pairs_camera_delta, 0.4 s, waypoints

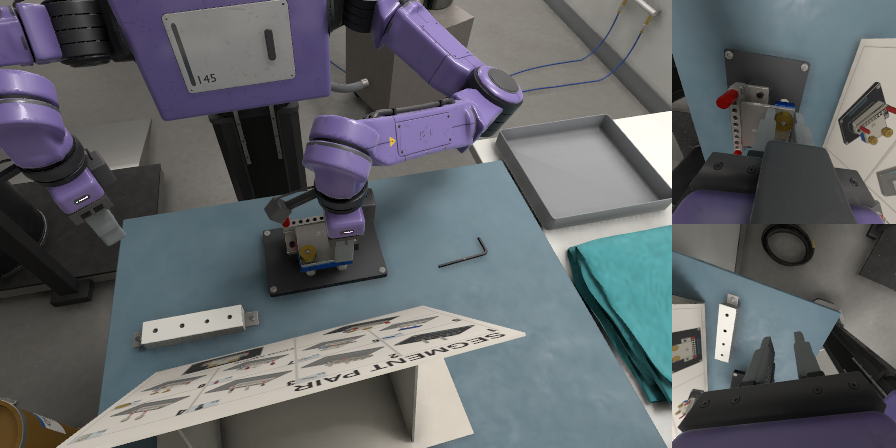R -333 3 613, 2 58 81, -65 -61 45, 30. L 9 34 664, 2 58 82, 15 81 -57, 25. Base. Camera 1537, -2 -58 -81

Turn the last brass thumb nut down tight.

R: position x=+0 y=+0 z=+0 | L: position x=+0 y=+0 z=-1 rotation rx=-0.2 ry=-6.4 rz=-9.1 grip=+15 | base forward=+0 left=+0 turn_left=+0.0
